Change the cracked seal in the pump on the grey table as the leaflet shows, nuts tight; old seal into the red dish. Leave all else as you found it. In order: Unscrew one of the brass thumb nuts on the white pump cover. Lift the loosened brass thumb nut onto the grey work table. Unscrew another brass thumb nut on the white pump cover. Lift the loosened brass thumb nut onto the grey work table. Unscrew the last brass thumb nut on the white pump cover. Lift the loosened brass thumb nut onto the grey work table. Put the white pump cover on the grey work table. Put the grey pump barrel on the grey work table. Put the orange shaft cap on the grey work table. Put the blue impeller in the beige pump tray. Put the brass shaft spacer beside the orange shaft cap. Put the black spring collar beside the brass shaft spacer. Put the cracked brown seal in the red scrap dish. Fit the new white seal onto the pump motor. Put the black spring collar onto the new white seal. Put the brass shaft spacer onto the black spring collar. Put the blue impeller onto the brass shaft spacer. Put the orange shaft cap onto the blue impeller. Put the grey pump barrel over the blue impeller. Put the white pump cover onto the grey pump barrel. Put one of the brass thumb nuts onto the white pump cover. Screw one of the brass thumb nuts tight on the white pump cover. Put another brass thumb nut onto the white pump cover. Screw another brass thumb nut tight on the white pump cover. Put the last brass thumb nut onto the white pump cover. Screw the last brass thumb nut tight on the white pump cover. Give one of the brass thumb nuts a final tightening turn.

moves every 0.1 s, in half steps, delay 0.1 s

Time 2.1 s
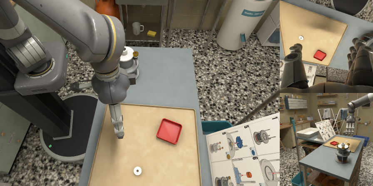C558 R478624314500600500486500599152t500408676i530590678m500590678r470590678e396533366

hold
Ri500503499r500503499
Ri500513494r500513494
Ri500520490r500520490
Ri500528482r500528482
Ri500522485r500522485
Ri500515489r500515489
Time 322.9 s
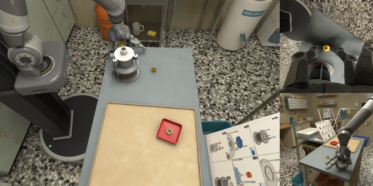C558 R470671424500600500592500539021t500477676i530619662m500521678r470623659e404534395

R500492500i500493505m500485494r500492506
R500476500t500511496i500492506m500484494r500492506
R499452498500494500500i500492505r500492506
R501432498500484500500i500492505r500492505
R504412499500472500500i500494504r500492505
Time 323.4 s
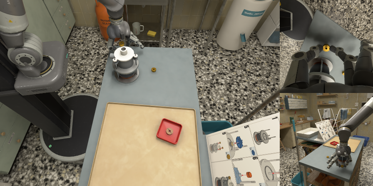C558 R470663424500600500591500542020t500477676i530609669m500520678r470612667e400533393

R503394497500458500500i500493504r500492505
R504382493499448502500r500492505
R505380488499440502500i500497502r500492504
R512382482499436502500i500497501r500495502
R517382472498432501500
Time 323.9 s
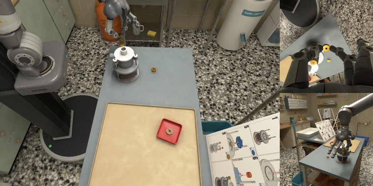C558 R472629421501600500556499583020t500477676i530601674m500520678r470598675e383530388

R527404453498434501500i500499500r500496501
R541442429499438502500i500497501
R552474411499442502500i500496502
R556496404499448502500
R552506409498458501500
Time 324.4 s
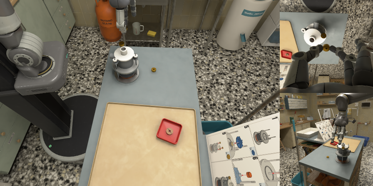C558 R481615404500600500506500600020t500477676i530597676m500520678r470594676e384530387

R543512424500470500500
R534518441500480500500
R522528461498490499500
R511530478
R502520493
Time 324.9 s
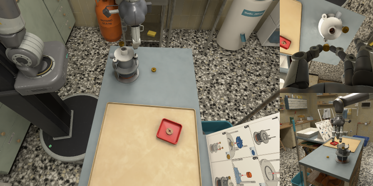C558 R491621387500600500484500599020t500477676i530595676m500520678r470594676e395531386

R500510500
R500506500
hold
hold
R500500500
hold
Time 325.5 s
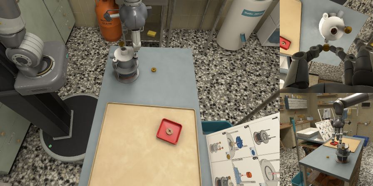C558 R491622387500600500484500599020t500477676i530595676m500520678r470594676e395531386

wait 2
R500514500
R498528501
R498532501
R501528502
R501520502
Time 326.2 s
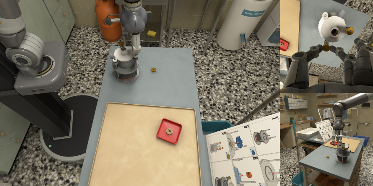C558 R491628387500600500484500599020t500477676i530595676m500520678r470594676e397532386

R500514500
R499510498
R499508498
R500510500
R500510500500506500500
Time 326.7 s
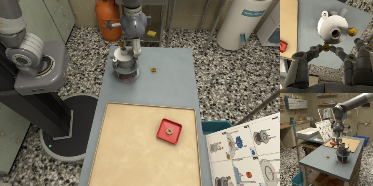C558 R491632387500600500484500599020t500477676i530595676m500520678r470594676e397532386

R500506500500542500500
R501500502502578499500
R501500502502592499500
R500502500500596500500
R501502502500596500500
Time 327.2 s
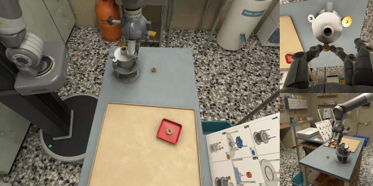C558 R491633387500600500542500591020t500477676i530595676m500520678r470594676e398532386

R501500502500588500500
R500500500500554500500
R500500500500518500500
hold
hold
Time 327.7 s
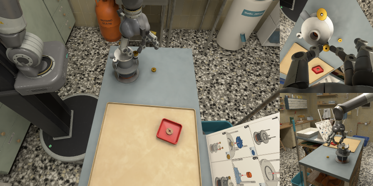C558 R491633387500600500582500557020t500477676i530595676m500520678r470594676e398532387

Rt500508497i500499500m500488496
Rt500503499i500499500m500496499
Rt500499500i500501500m500501500
Rt500498500i500501500m500502500
R500502500t500497500m500503500
Rt500497500m500503500
Rt500497500i500502499r500502499
Rt500498500i500512494m500502500r500512494
R500498500i500517490r500517491
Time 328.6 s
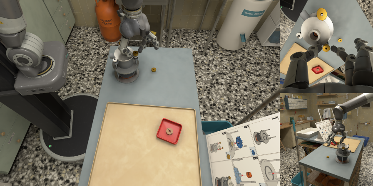C558 R491633387500600500582500557029t500472676i530599675m500525678r470597675e398532387

R500490500i500516490m500501500r500521488
R500482500i500513491m500501500r500514491
R500478500i500513490r500512491
R500476500i500510492r500508493
R500484500r500507495
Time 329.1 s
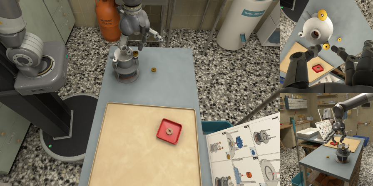C558 R491628387500600500582500557031t500472676i530621660m500526678r470621660e396532386

Ri500503497
hold
Ri500501499
R500500500500496500500t500504500m500496500
R500500500500472500500t500512500m500488500
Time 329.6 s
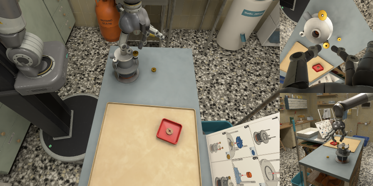C558 R491628387500600500581500559030t500472676i530625657m500525678r470625657e396532386

R500500500500448500500t500506500m500495500
R499500498500440500500t500510497i500497503m500485495r500497502
R499500498500440500500t500503500i500500499m500497500r500500499
R500500500500440500500t500508497i500499501m500487495r500499501
R500502500500438500500t500521491i500497503m500471485r500497503
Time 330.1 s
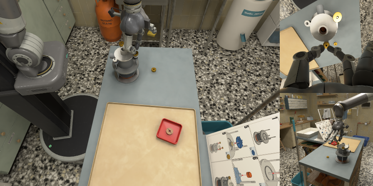C558 R491628387500600500538500592006t500483675i530622659m500512676r470623658e396532386

R500502500500438500500t500501500i500503498m500499500r500501500
R500500500498440501500t500512495i500501499m500484492r500497503
R500500500498440501500t500496503i500503497m500509505r500503498
R500500500500438500500t500496502i500501499m500505503r500501499
R500500500500438500500i500503497m500509504r500502498
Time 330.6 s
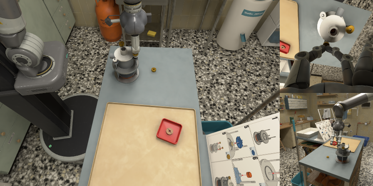C558 R491628387500600500478500598001t500485675i530621660m500510676r470623659e396532386

R500502500500440500500t500498501i500505496m500505502r500502498
R500508500500440500500r500503497
R500512500500450500500i500503497
R500510500500506500500t500501500m500499500
R500506500500566500500m500499500
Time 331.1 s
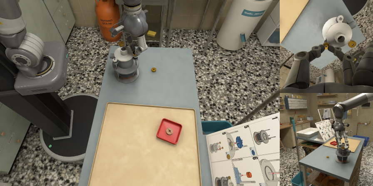C558 R491630387500600500439500580008t500483676i530625657m500514678r470622659e397532385

R502506499500594500500
R502504499500600500500
R501504498500598500500
R501504498500598500500
R501504498500598500500
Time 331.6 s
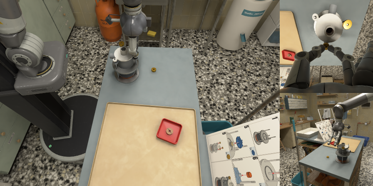C558 R491630387500600500531500595007t500484676i530625657m500514678r470622659e397532386

R501504498500598500500
R499504498500598500500
R499506498500598500500
R499504498500598500500
R499504498501598502500t500500501
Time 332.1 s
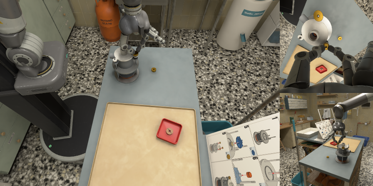C558 R491630387501600500595499531007t500484676i530625657m500514678r470622659e397532387

R499506498501598502500
R499506498498598501500
R498506499498598501500
R498506499500598500500
R498506499501598502500
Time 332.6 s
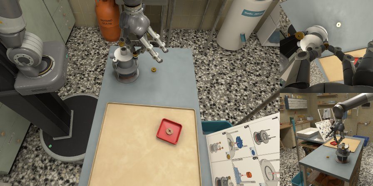C558 R492630387501600500582499442007t500485676i530625657m500514678r470622659e397532387

R498506499501598502500t500499500
R498506499500598500500m500498500
R496506501500598500500
R496506501501598502500
R498506501501598502500
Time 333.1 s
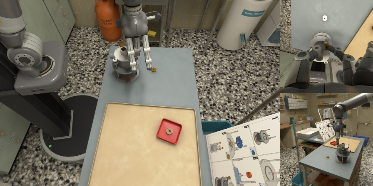C558 R492630387500600500511500401007t500484676i530625657m500514678r470622659e397532388

R499506502500598500500
R499506502500598500500
R499506502502598499500
R499506504502596499500
R499506504501598502500
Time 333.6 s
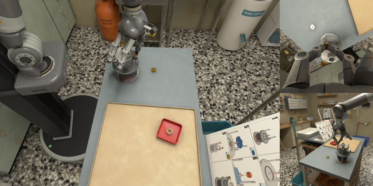C558 R491630386501600500421500439007t500484676i530625657m500514678r470622659e396532389

R501506504501598502500
R501506504500584500500
R501506502500548500500t500500499m500498499
hold
hold
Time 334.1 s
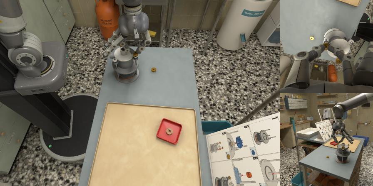C558 R491630387500600500400500493007t500484676i530625657m500514678r470622659e397532389

R501504504
R501500504502492499500t500503499i500499501m500494498r500502498
R501490504502466499500t500510496i500494505m500484493r500499501
R502482501500440500500t500517493i500493506m500473487r500495504
R502486499499420498500t500498502i500499500m500501501r500497502
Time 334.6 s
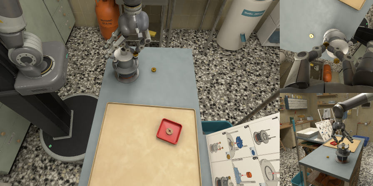C558 R491629387500600500403500474000t500488674i530622659m500508675r470621661e397532389

R499496498500410500500i500504496r500505496
R499500498500406500500t500496502
R500500500500406500500
R500500500500408500500
R500500500500408500500t500499500i500501500
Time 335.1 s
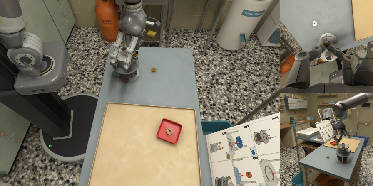C558 R491628387500600500459500409005t500485676i530624657m500513678r470624657e396532388

R500500500500406500500
R498500501500406500500
R498500501501408502500
R500500500501408502500
R502500499500406500500
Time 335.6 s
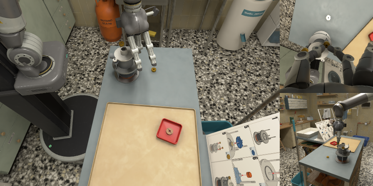C558 R491628387500600500554500416006t500484676i530625657m500513678r470624657e396532387

R500500500500406500500
R498498501500408500500
R500500500500408500500
R500500500500406500500
R500500500500408500500
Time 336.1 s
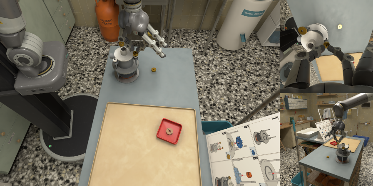C558 R491628387500600500599500483006t500484676i530625657m500513678r470624657e396532387

R500500500500408500500
R500500500500406500500
R499500498501406502500
R500500500501408502500
R502500499500408500500
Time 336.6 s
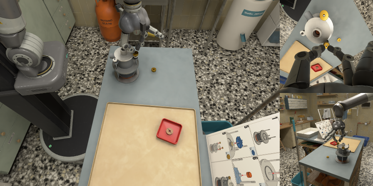C558 R491628387500600500567500574006t500484676i530625657m500513678r470625657e396532386

R499502498499406498500
R500504500500404500500
R500506500500404500500
R500510500500402500500
R500512500500416500500
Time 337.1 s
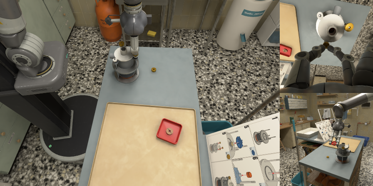C558 R491629387500600500480500598006t500484676i530625657m500513678r470625657e396532385

R502510499500486500500
R500508500498560501500
R500508500498592501500
R501508498500598500500m500502501
R501506496500598500500m500503502
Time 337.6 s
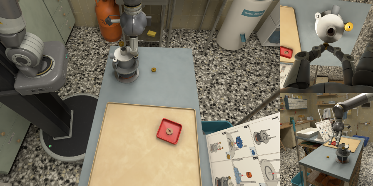C558 R491630387500600500513500599004t500484676i530625657m500512677r470625657e397532386

R501506498498596501500m500503502
R501508498498598501500
R499508498500598500500m500503502
R499508498500596500500
R499508498500596500500m500503503
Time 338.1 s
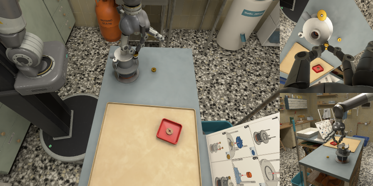C558 R491630387500600500591500541006t500484676i530625657m500513677r470625657e397532386

R499508498501598502500m500503503
R499508498501598502500
R499508498499596502500m500504502
R498508499499596502500
R498510499500598500500m500504502
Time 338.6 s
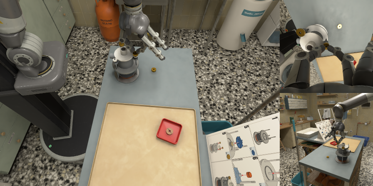C558 R491630387500600500588500453006t500484676i530625657m500513678r470625657e397532387

R498510499500598500500
R498508499501596502500
R498508499501596502500m500504503
R498508501501598502500m500505503
R498508501501598502500
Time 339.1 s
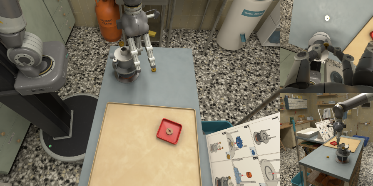C558 R492630387501600499515499401006t500484676i530625657m500513678r470625657e397532388

R498510501502596501500
R496510501502596499500
R496510501500598500500
R499510502501598502500
R499510502501596502500m500506502
